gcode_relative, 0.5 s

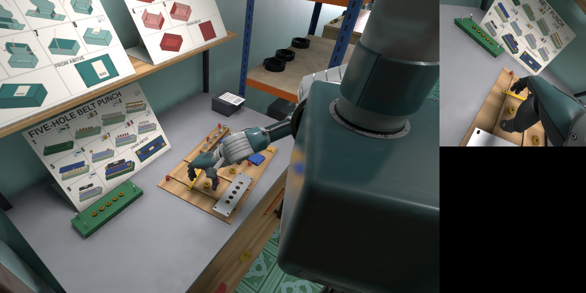R 341 -269 82, 1 1 -100, 96 -27 1, 70, tips 15 4 124, 23 89 126, 6 90 125, -10 40 66, -21 39 59. Base. Camera 141 264 736, 20 -73 -66, -96 -29 3

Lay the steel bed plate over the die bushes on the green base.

G91 G1 X-89.3 Y-31.1 Z-15.3 A-0.2 B0.3 C1.7 S70.7
